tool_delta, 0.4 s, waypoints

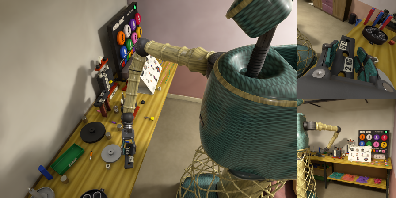R -203 1111 676, 4 46 -89, -100 1 -5, 56. Base. Camera 1194, -5 69 72, 100 7 0

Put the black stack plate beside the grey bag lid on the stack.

R556476446555500471490 B500500500
